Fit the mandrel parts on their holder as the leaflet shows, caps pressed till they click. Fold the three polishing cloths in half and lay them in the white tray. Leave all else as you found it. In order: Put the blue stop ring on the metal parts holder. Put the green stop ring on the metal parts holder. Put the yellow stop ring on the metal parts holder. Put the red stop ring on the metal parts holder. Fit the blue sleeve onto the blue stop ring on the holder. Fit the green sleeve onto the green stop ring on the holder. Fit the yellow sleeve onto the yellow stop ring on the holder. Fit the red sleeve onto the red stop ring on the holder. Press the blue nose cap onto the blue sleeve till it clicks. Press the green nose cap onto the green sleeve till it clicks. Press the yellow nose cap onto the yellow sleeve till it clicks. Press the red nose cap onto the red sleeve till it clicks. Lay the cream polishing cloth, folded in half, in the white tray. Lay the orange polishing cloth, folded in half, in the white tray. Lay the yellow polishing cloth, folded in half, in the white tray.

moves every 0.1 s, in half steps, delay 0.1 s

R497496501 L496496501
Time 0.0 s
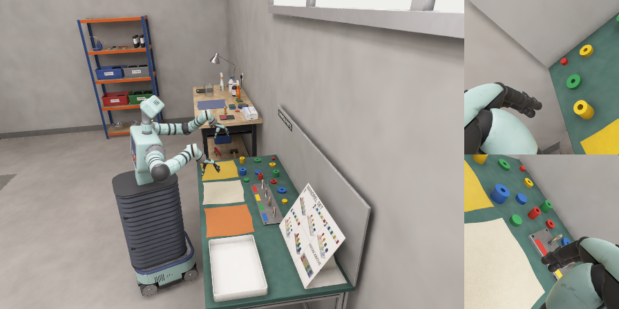C527 R456732654500600500591500542081t513490603i518589604m503590605e402686577 L469720762500600500409500458080t513510603i518411604m503410605e399715794

R497502501 L497504501e500496506
R499516502e499484508 L499518502e500494521
R501536503499500502500e503490511 L499534502e502498532
R506558506496500505500e517518514 L499548504497500501500e503504537
R511570506496500507500e527538515 L499552502e505508535
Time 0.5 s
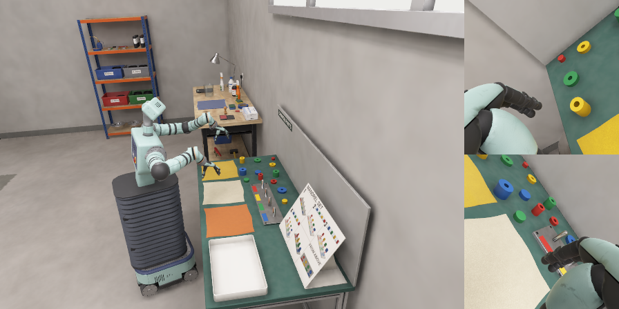C527 R456739654498600499591502542081t513490603i518589604m503590605e402684578 L469726762500600500409500458080t513510603i518411604m503410605e399715798

R509570505498500508500e525546512 L499546502e507510530
R507560504498500506500e522546509 L497534501e509510524
R505556504496500505500e523546512 L496532501500500500500e510508522
R504560506496500505500e525548512 L494536500e510506522
R506568506496500507500e527550513 L496536501e508504521
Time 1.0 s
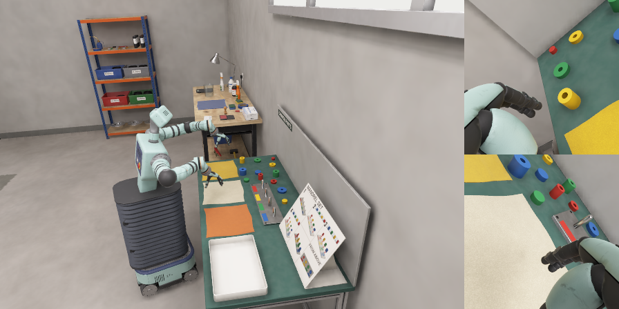C527 R459758655491600496590509542081t513490603i518589604m503590605e408696581 L469740763499600500409499458080t513510603i518411604m503410605e401717807

R507562504496500507500e523552512 L496528501e508496520
R503542503e513548506 L496514499501500498500e506486515
L494498498e498472508
R496498501500500500500 L492490499
hold
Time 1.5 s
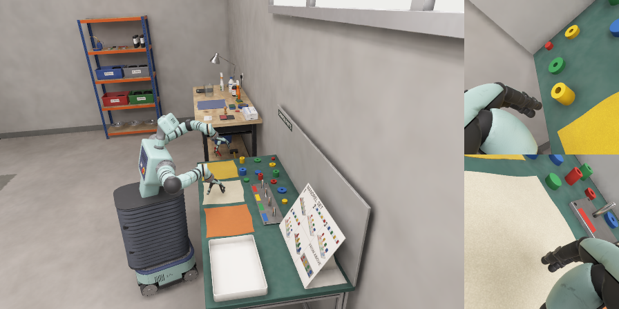C527 R461770656488599494590514541081t513490603i518589604m503590605e412708583 L469745763500600500409500458080t513510603i518411604m503410605e402714811

hold
hold
R509492505501500498500t500502501i500498501m500497500e508508501
R518482508504500495500t500505501i500497501m500498500e512514502
R527470513506500489500t500518504i500489503m500494501e516516503
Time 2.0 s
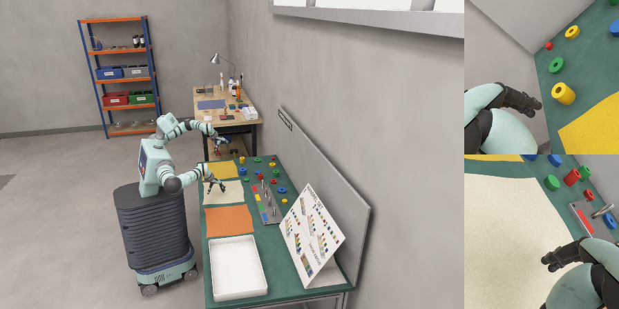C527 R462769657488599495590513542081t513491604i518588605m503588605e413708583 L469745763500600500409500458080t513510603i518411604m503410605e402713811

R534462517506500487500t500503501i500498501m500499500e522514505
R537450521506500487500t500498500m500499500e527514509
R538438519506500487500e524508510
R530430516e523498512
R521426513
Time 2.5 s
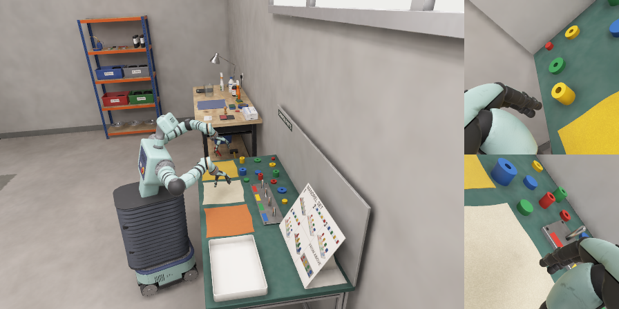C527 R473756661499600500591501542079t513494605i518585606m503586605e418712584 L469745762500600500409500458080t513510603i518411604m503410605e402713811

R514430509
R510440508
R506454506
R503466503
R501480503
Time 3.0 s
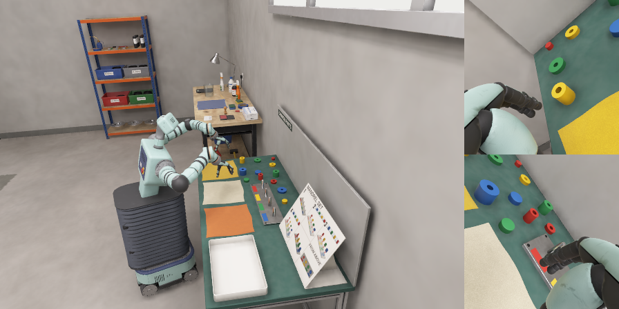C527 R477741663499600500591501542080t513493604i518585606m503586605e422710587 L469745762500600500409500458080t513510603i518411604m503410605e402713812

hold
hold
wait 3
R496494501
hold
R496496501
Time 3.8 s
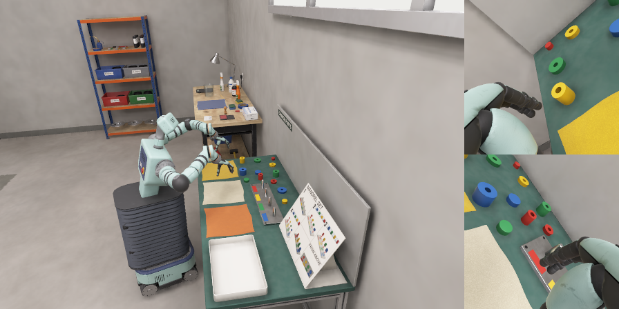C527 R477739663499600500591501542080t513493604i518585606m503586605e423709588 L469745762500600500409500458080t513510603i518411604m503410605e402713812

hold
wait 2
B505496496
B514488488
B523480480
B532473472
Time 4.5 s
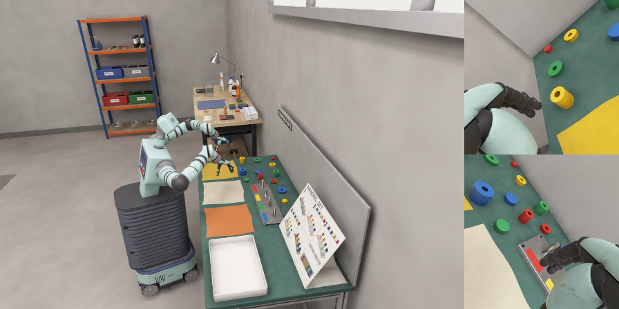C527 R478738661500600500591500540080t513493604i518585606m503586605e425709585 L472744760501600500409500460080t513510603i518411604m503410605e407713810

B539467466
B543462462
B546459460
B547459459
B545460459
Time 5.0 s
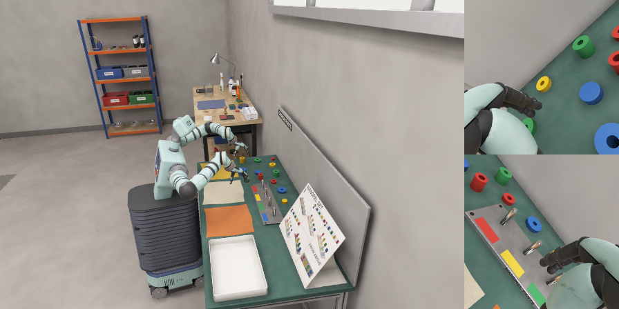C527 R501739634499600500596501528080t513493604i518585606m503586605e436709567 L507745733500600500404500472080t513510603i518411604m503410605e448713791

B542462462
B537467467
B530474473
B522482481
B513490490
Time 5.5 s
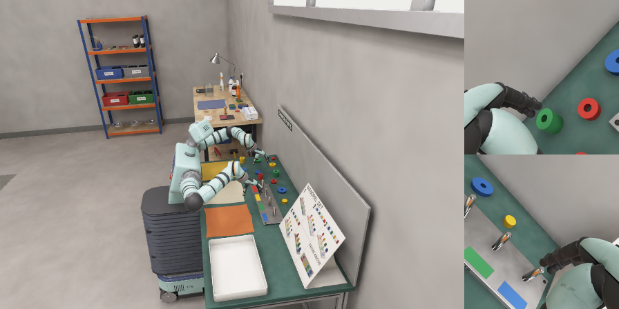C527 R518740604499600501599501515080t513493604i518585606m503586605e445709546 L538745701500600500401500485080t513510603i518411604m503410605e487713768

hold
hold
hold
hold
L503500497
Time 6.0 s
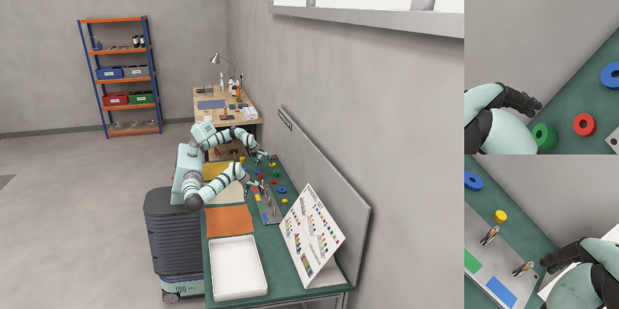C527 R519739601500600500599500513080t513493604i518585606m503586605e446709544 L541744698500600500401500487080t513510603i518411604m503410605e492713764

hold
hold
hold
hold
Re509510499
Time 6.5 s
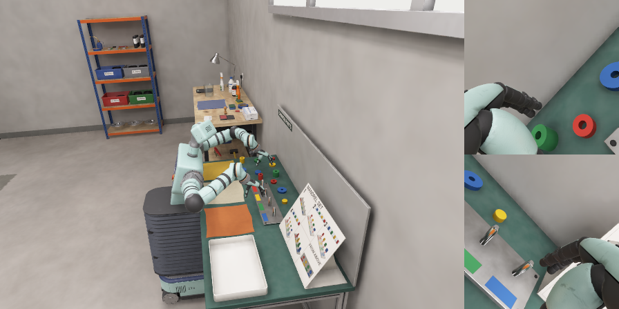C527 R520739600499600500599501513080t513493604i518585606m503586605e446709544 L542745697500600500401500487080t513510603i518411604m503410605e492713764

Re513518498
Re515520499
Re515520499
Re517522499
Re517522499
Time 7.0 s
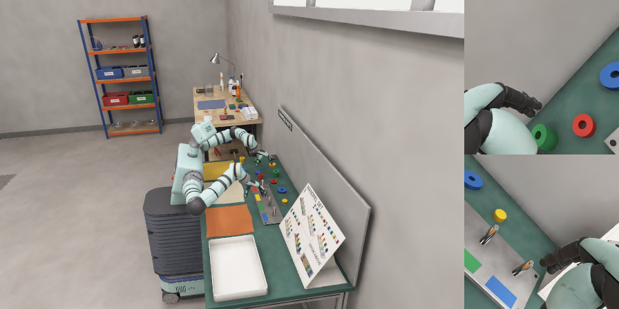C527 R520739600499600500599501513080t513493604i518585606m503586605e449714543 L542745697500600500401500487080t513510603i518411604m503410605e492713764

Re518528497 L497498501
Re523534499
Re525538500
Re527538502
Re532544506 Le503508499
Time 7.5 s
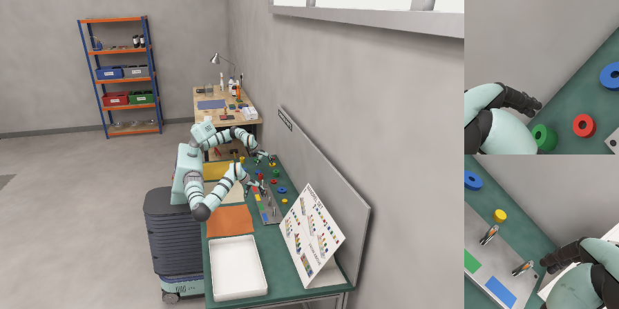C527 R520739600500600500599500513080t513493604i518585606m503586605e454723543 L542745697500600500401500487080t513510603i518411604m503410605e492713764

Rt500501500m500499500e535548509 Lt500499500i500501500m500502500
R503498509t500503501e530524510 L496496511t500495501i500505501m500505500
R510500522500498500500t500512502i500494501m500496500e523494507 L494500523t500496501i500505501
R519500538t500501500i500498500m500498500e526468511 L493500540500498500500t500494501i500505501m500505500
R528500549500496500500t500508501i500496501m500497500e535454516 L491500554t500495501m500501500e490506518
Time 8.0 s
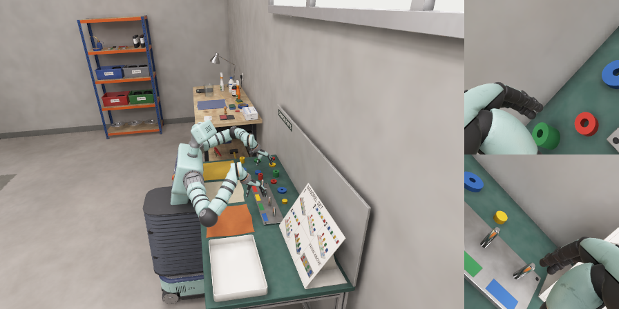C527 R522740602499600500599501514075t513497605i518584606m503585605e462730544 L542745699500600500401500486079t513507604i518415605m503414605e492714766

R536502558t500494499i500503499m500501500e547460524 L490504564500498500500t500485502i500509502m500504501e471508550
R542504564501496498500i500502499m500501500e571490534 L491506573498498499500t500498500i500501500m500501500e466512554
R543502569m500501500e588520545 L490502577500496500500t500489501i500507501m500505500
R544504573503494499500t500498499 L490504577t500505499i500496499m500500499
R544504573503494499500 L490504575500498500500t500505499i500497499
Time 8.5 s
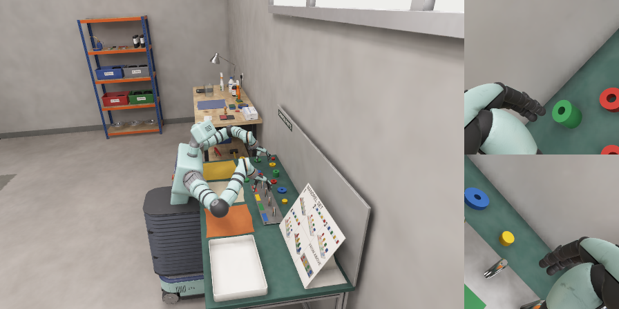C527 R532741618499600499599501517076t512495605i518583605m503584605e478724552 L540747717500600500401500484065t513498605i518421606m504418605e483716780

R544504573501494498500 L490504575500496500500m500499500
R542504572 L489504574
R542504572501496496500 L488504576500496500500
R542504570501494496500 L490504577t500501500
R545506569501494498500 L490502575500498500500
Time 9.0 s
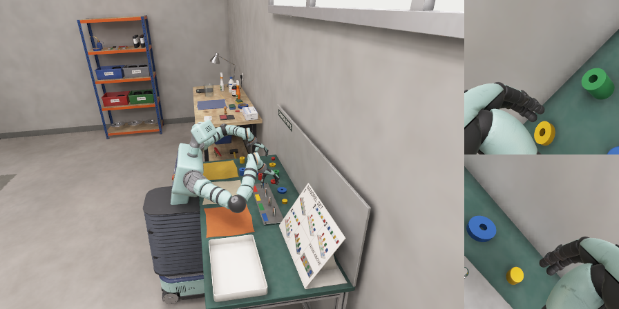C527 R545743637499600500598501521076t513495604i518584605m503584605e498729569 L538749738500600500402500481071t513502605i518418605m504418605e470719793

R544506571e544528577 L491504573500496500500
R542506570503496499500 L491504573
R543508569501494498500 L489504574500496500500
R542514566501494496500 L489506574
R539528561 L492514571502498501500
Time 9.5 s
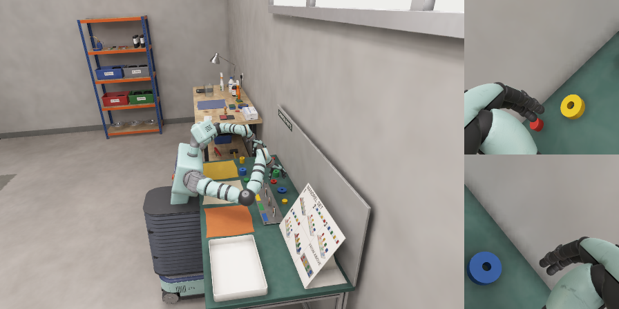C527 R558746656499600499596501526076t513495604i518584605m503584605e509734588 L536751758500600499402500478072t513503605i518418605m504419605e456719801

R533546553 L492526565
R524556537 L494534551500498500500
R515556524 L495538534
R508546513 L495534522
R506532508 L496524513
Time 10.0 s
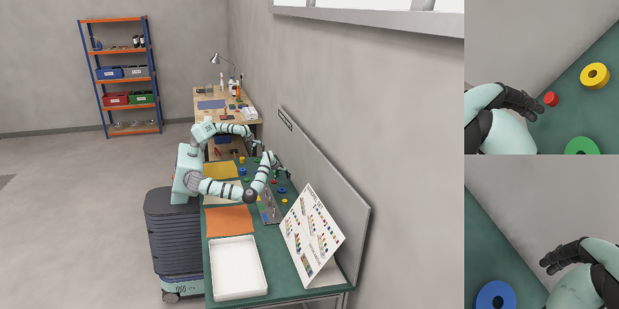C527 R567758669500600500596500528076t513495604i518584605m503584605e512741601 L535759775500600499403500477072t513503605i518418605m504419605e446719805

R503516505 L498512506
hold
hold
hold
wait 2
R497498495 L497494497
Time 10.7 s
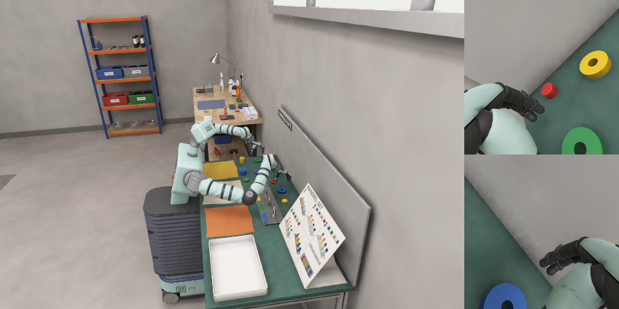C527 R568763670500600500596500528076t513495604i518584605m503584605e512744602 L535763777500600500403500477072t513503605i518418605m504419605e445720806

L497492495
R497496495
hold
hold
hold
R498504499
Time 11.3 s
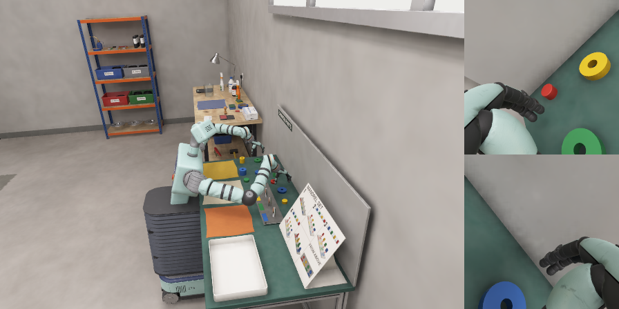C527 R568763670500600500596500528076t513495604i518584605m503584605e512744601 L535762776500600500403500477072t513503605i518418605m504419605e445720806

R498514499
R499526497
R499532497499500502500
R498534499
R496532499
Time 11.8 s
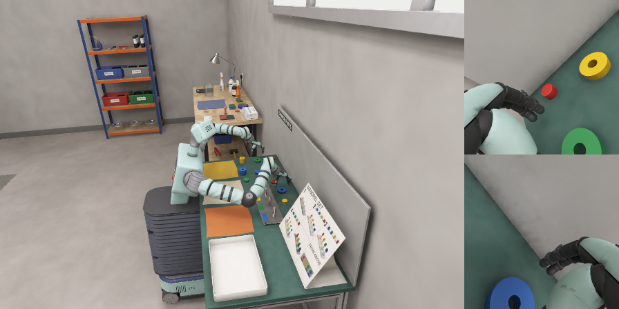C527 R568768670500600500596500528076t513495604i518584605m503584605e511747601 L535763776500600500403500477072t513503605i518418605m504419605e445720806

R496526499
R499518497
R499506497
hold
hold
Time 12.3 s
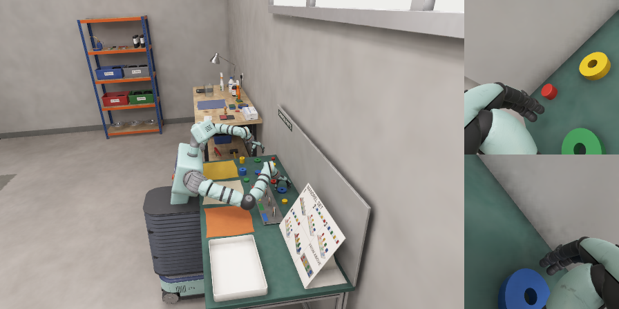C527 R568775670499600500596501528076t513495604i518584605m503584605e510751601 L535763776500600500403500477072t513503605i518418605m504419605e445720806

hold
R499500497
R499502497
R496504499
R496504499
R499502497501498498500
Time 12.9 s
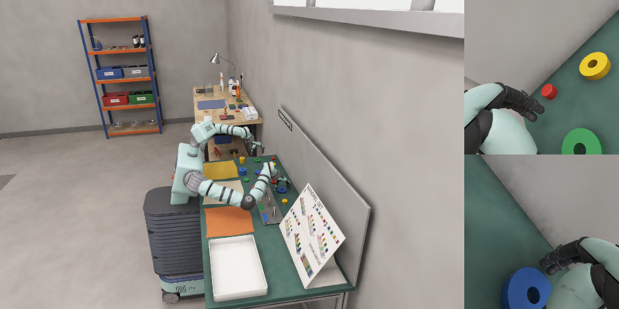C527 R568776670499600500596501528076t513495604i518584605m503584605e509751601 L535763776500600500403500477072t513503605i518418605m504419605e445720806

R499502497
R498502499
R498502499
R499502497
R497502497
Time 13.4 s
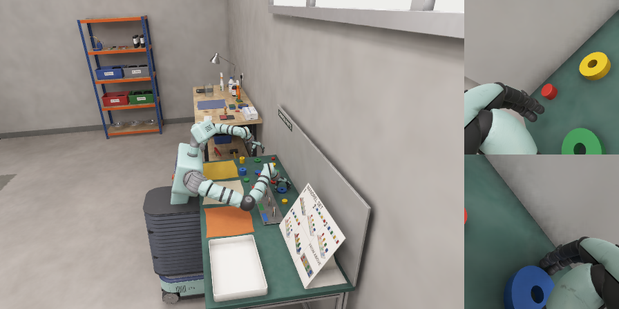C527 R568778670500600500596500528076t513495604i518584605m503584605e509753600 L535763776500600500403500477072t513503605i518418605m504419605e445720806

R497502497
R499504497
hold
hold
R499500497t500503500i500496500m500496500
R499496497t500506500i500494500m500494500
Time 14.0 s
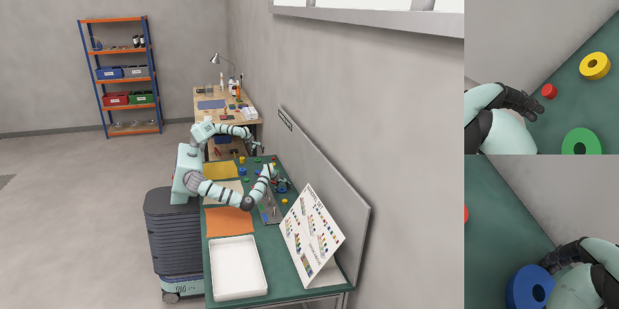C527 R568778670501600500596499529077t513495604i518584605m504584605e509753600 L535762776500600500403500477072t513503605i518418605m504419605e445720806

Ri500494500
Rt500505500i500494500m500494500
R496496499t500505500i500494500m500494500
Rt500506500i500494500m500494500
Rt500506500i500494500m500495500
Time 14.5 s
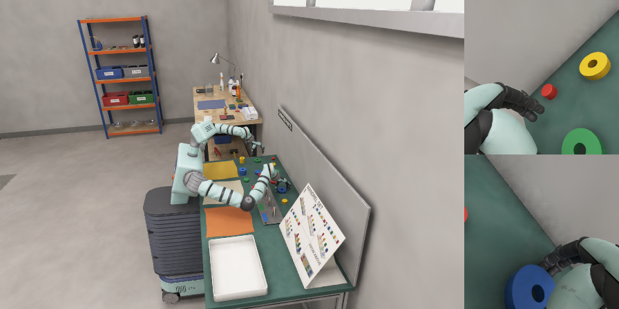C527 R568778670500600500596500528062t513502604i518575605m504578605e509753600 L535763776500600500403500477072t513503605i518418605m504419605e445720806

Rt500505500i500494500m500495500
Rt500500501i500499500m500495500
Rm500495500
Rt500504500i500498500m500500501
Rt501513499i500493500m500499500
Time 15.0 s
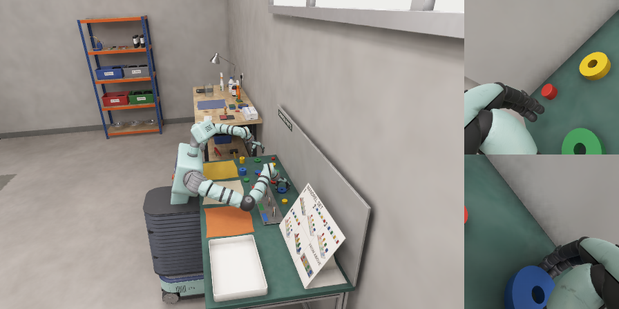C527 R568778670500600500596500528056t513503605i518572605m504571605e509753600 L535763776500600500403500477072t513503605i518418605m504419605e445720806

Rt501520498i500488500m500496500
Rt501521498i499487499m500494499
Rt501520498i499486499m500493499
hold
R499494497m500493499
R499484497
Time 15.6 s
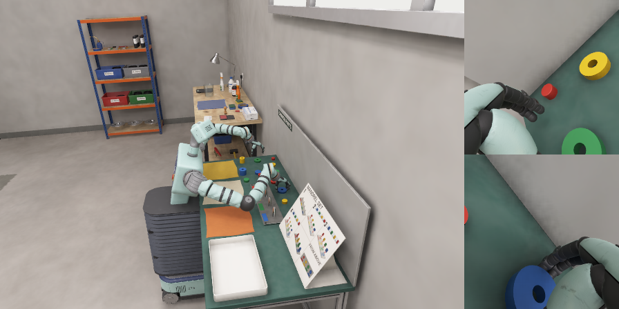C527 R568778670500600500596500528052t513507605i518571605m503572605e509753600 L535763776500600500403500477072t513503605i518418605m504419605e445720806

R497468497
R497450495502500501500
R497438491
R493430475500502500500
R491432455500506500500
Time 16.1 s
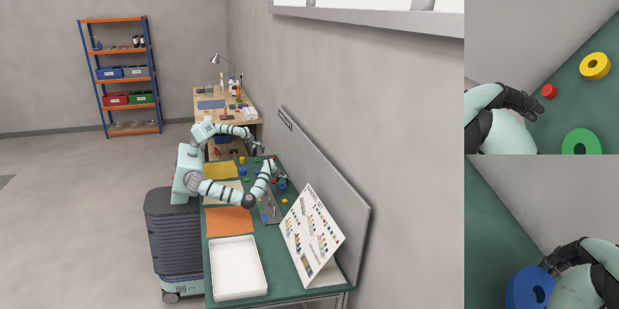C527 R568769669500600500596500529052t513507605i518571605m503572605e510748600 L535762776500600500403500477072t513503605i518418605m504419605e445720806

R488442439500508500500
R487454429500512500500
R485464422499512502500
R485470417499512502500
R483474417499512502500e474492443
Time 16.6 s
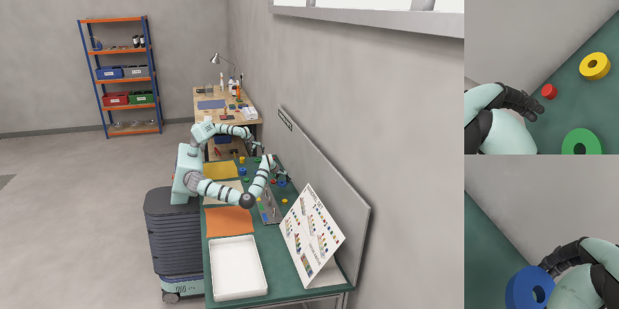C527 R565755653500600500598500520052t513507605i518571605m503572605e508740587 L535763776500600499403500477072t513503605i518418605m504419605e445720806

R480478418500510500500
R477486417500512500500
R475490416499514502500
R470496417499514502500
R468500416499514502500
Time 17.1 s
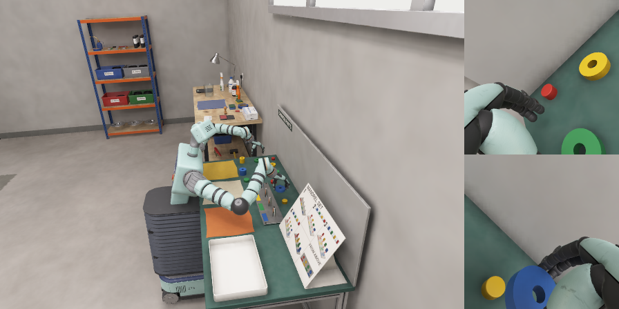C527 R559750630501600501600499509052t513507605i518571605m503572605e498736570 L535762776500600500403500477072t513503605i518418605m504419605e445720806

R468502416499514502500
R469504421499512502500e445490449
R472504430499512502500e450490459
R475502439499510502500e454486466
R479500453500508500500
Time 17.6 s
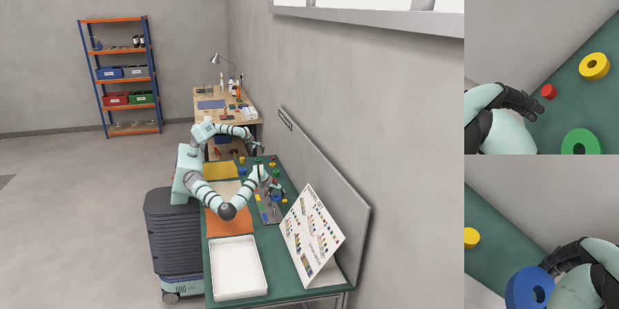C527 R551751609500600501600500497052t513507605i518571605m503572605e482732555 L535762776500600500403500477072t513503605i518418605m504419605e445721806

R486500466
R493500483497502501500t500520497m501493499
R496498494
hold
hold
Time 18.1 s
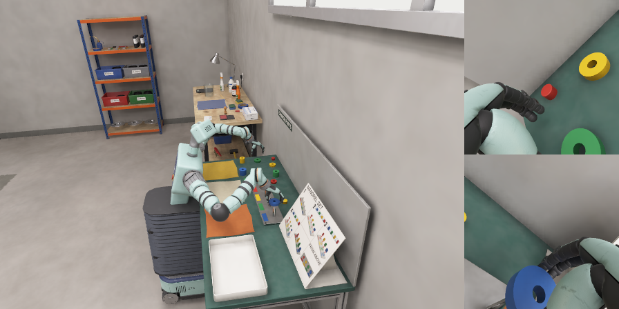C527 R548752602500600500600500493052t512507604i518571605m504572605e476729551 L535762776500600500403500477072t513503605i518418605m504419605e445720806

hold
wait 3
R497498501
hold
hold
Rt502520498
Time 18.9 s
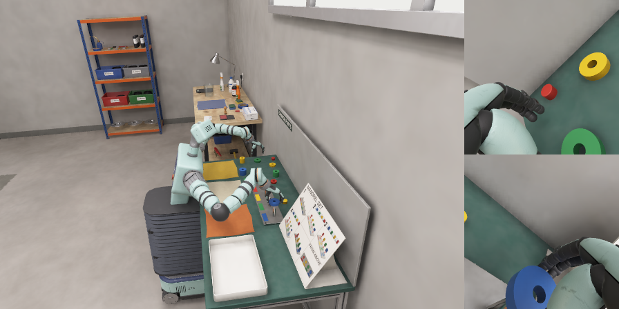C527 R548752602500600500600500493052t512507604i518571605m504572605e476729551 L535762776500600500403500477072t513503605i518418605m504419605e445720806

R498498499
R498502499
R498508499
R497510501
R499512502501500498500
R499512502
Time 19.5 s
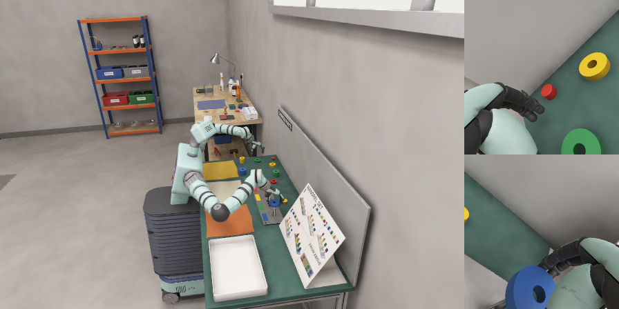C527 R548755602500600500600500493052t512507604i518571605m504572605e475730551 L535762776500600500403500477072t513503605i518418605m504419605e445720806

R497512501
R497508501
R497504501
hold
hold
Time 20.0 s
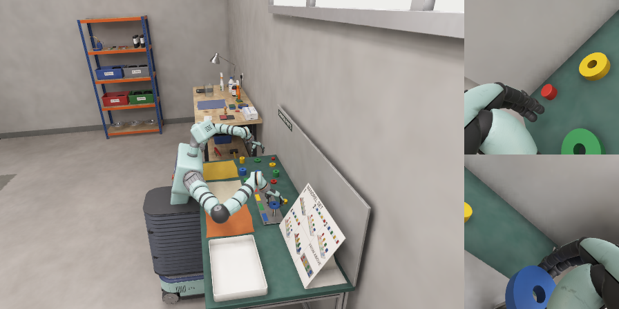C527 R548758603500600500600500493052t512507604i518571605m504572605e475732550 L535762776500600500403500477072t513503605i518418605m504419605e445720806

hold
R498498499
R498502499
R498506499
R498508499
R496508499
R496508499500502500500
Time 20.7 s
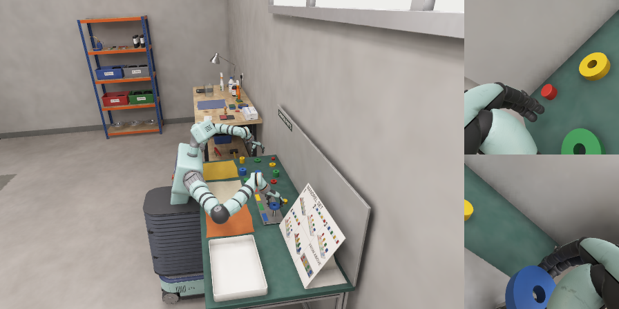C527 R549759603500600500600500493052t512507604i518571605m504572605e475733550 L535762776500600500403500477072t513503605i518418605m504419605e445720806

R498506499
R498508499t503520498m500493499
R498508499
R498506499
R498506499
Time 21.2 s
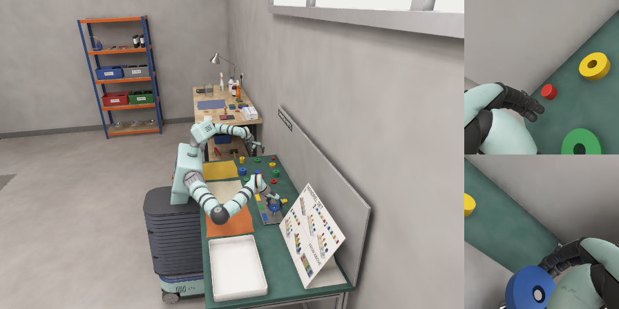C527 R548763603500600500600500493052t513506604i518571605m504572605e475734550 L535762776500600500403500477072t513503605i518418605m504419605e445720806

R498508499
R497508501
R497508501
R498508499
R498508499
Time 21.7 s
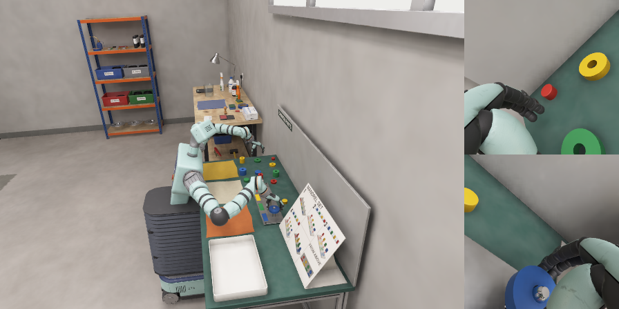C527 R548765603500600500600500493052t514506604i518571605m503571605e474736550 L535762776500600500403500477072t513503605i518418605m504419605e445720806

R497508501t500521498
R497508501
R498506499
R498506499
R498508499
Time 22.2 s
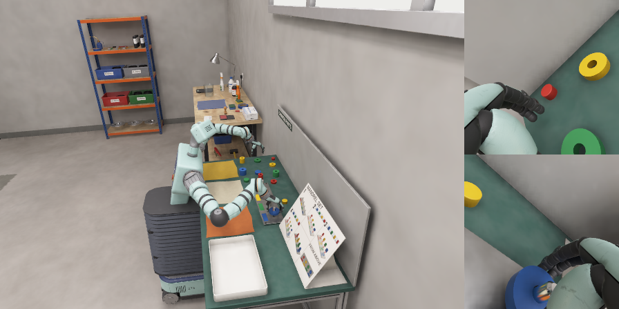C527 R548768603500600500600500493052t513506604i518571605m503571605e474737550 L535762776500600500403500477072t513503605i518418605m504419605e445720806

R498508499
R498508499e503516503
R498508499e504520506
R497508501e503514503
R498506499
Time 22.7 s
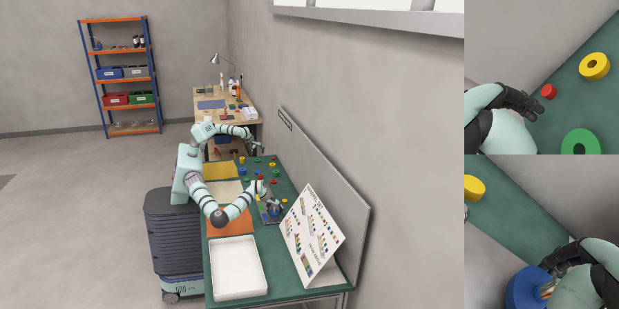C527 R548772603500600500600500493052t513506604i518571605m503571605e474740550 L535763776500600500403500477072t513503605i518418605m504419605e445721806

R498508499
R498506499
R498504499
hold
hold
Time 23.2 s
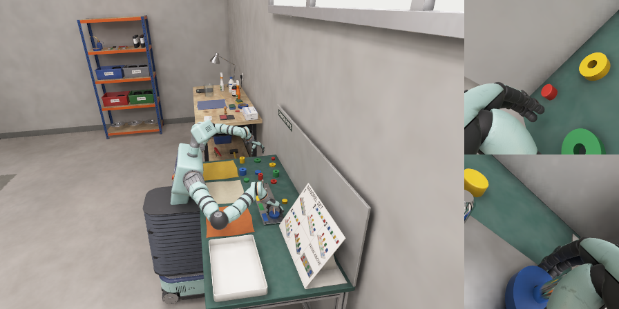C527 R549774603500600500600500493052t512506604i518571605m503571605e473741550 L535762776500600500403500477072t513503605i518418605m504419605e445721806

hold
R497498501t501511500i499493500m500497500 L498502499
Rt500501500i500500501m500499500 L498506499
Rt500499500i500501500m500501500 L498510499
R498494499t500499500i500502500m500502500 L496516499
R498482499t500498500m500502500 L497520497
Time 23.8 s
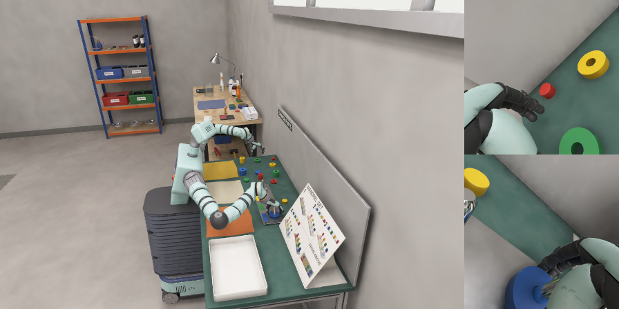C527 R548775603500600500600500493055t512505604i518572606m503572605e473742550 L535764776500600500403500477072t513503605i518418605m504419605e445721806

R498468499t500498500i500503500m500503500 L499522497
R498452499t500493500i500508500m500508500 L498524499
R498438499t500492500i500509500m500509500 L498524499
R494426498t500494500 L496524499
R487424494m500503500 L496522499
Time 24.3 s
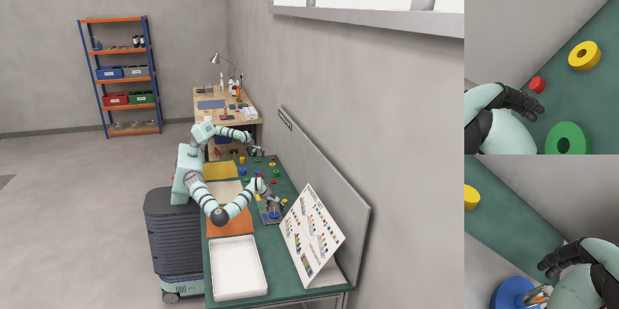C527 R549765603500600500600500493069t512498605i518580606m503580605e475736550 L535771776500600500403500477072t513503605i518418605m504419605e446724806

R465440478501492503500e470456484 L498520499
R440462466501484503500e434456470 L498516499
R428474462500482500500e423480466 L498510499
R426478463500482500500e435524475 L498506499
R434484464499484502500e451554482
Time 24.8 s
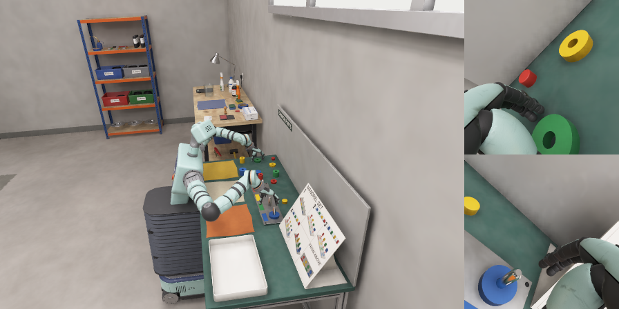C527 R538751597500600501600500502075t512496605i518582606m503583605e462725545 L535777775500600500403500477072t513503605i518418605m504419605e446726806

R445486468499488502500e465550491
R457488476499492502500
R468490483497494501500
R480494489
hold
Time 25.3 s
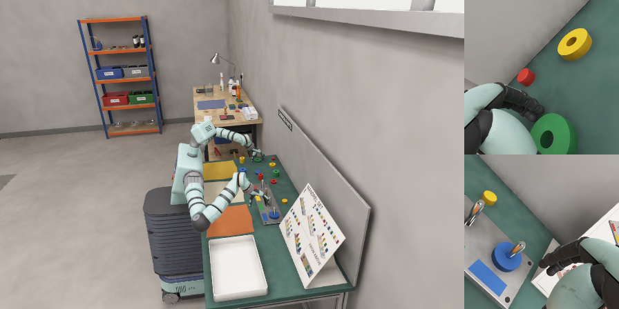C527 R524748590501600501599499513075t512496605i518582606m503583605e452737542 L535778775500600500403500477072t513503605i518418605m504419605e446727806

R498498499499500502500 L498498499
R498498499
hold
hold
L497496501
L497498503
